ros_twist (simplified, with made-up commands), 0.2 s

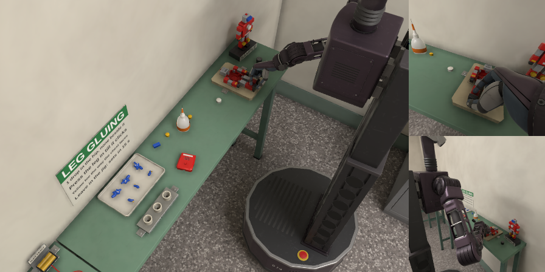R 355 -116 44, 10 48 -87, 99 -11 5, 9, tips 13 23 104, 13 52 105, 6 37 57, -8 35 50, -18 34 45. Base. Camera 1 936 1228, 28 -51 -81, -88 -48 0

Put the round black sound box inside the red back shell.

twist: {linear: {x: -0.002, y: 0.000, z: 0.000}, angular: {x: 0.00, y: 0.00, z: 0.00}}
gripper: {position: 0.008}
thumb: {thumb_x: 0.000, thumb_y: 0.000, thumb_z: 0.000}
index: {index_x: 0.000, index_y: 0.000, index_z: 0.000}
middle: {middle_x: 0.000, middle_y: -0.002, middle_z: 0.005}
ring: {ring_x: 0.000, ring_y: -0.005, ring_z: 0.005}
little: {little_x: 0.000, little_y: 0.000, little_z: 0.000}
cmd_vel: {linear: {x: 0.000, y: 0.000}, angular: {z: 0.00}}
